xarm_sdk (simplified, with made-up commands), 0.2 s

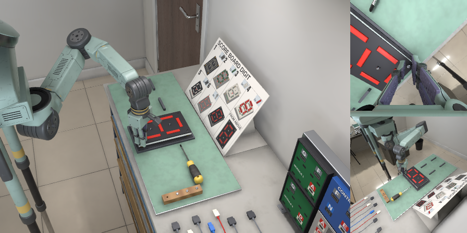R 573 -76 66, 0 0 -100, -77 -64 0, 15. Base. Camera 333 -1082 1115, 26 69 -67, 94 -34 0
arm.set_servo_cartesian([572.5, -76.3, 66.1, 179.9, 0.0, -50.4])
arm.set_gripper_position(105)
base.move(0.0, 0.0, 0.0)

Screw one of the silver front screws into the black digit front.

arm.set_servo_cartesian([574.3, -73.2, 66.1, 179.9, 0.0, -18.9])
